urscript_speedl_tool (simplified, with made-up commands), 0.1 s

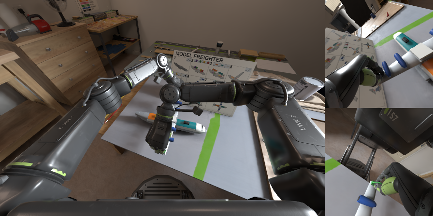R -2 431 155, -4 100 -7, -32 -8 -94, 0, tips 16 40 124, 16 53 125, 7 45 63, -10 43 56, -22 42 51. L 82 440 453, 0 100 0, -97 0 24, 0, tips 15 -42 123, 24 -50 125, 6 -50 125, -10 -42 60, -21 -41 54. Base. Head 0 49. Camera 532, 0 76 65, 100 0 0

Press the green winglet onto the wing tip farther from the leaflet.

right: speedl(in_tool([-0.001, 0.000, 0.019, 0.00, 0.00, 0.00]), a=5)
right: rq_move(254)
right: set_thumb([0.011, 0.032, -0.030])
right: set_index([0.010, -0.023, -0.031])
right: set_middle([0.000, 0.000, 0.000])
right: set_ring([0.000, 0.000, 0.000])
right: set_little([0.000, 0.000, 0.000])
left: speedl(in_tool([0.004, 0.002, 0.013, 0.00, 0.00, 0.00]), a=5)
left: rq_move(255)
left: set_thumb([0.000, 0.000, 0.000])
left: set_index([0.000, 0.000, 0.000])
left: set_middle([0.000, 0.000, 0.000])
left: set_ring([0.000, 0.000, 0.000])
left: set_little([0.000, 0.000, 0.000])
set_base([0.000, 0.000, 0.00])
set_head([0.00, 0.00])
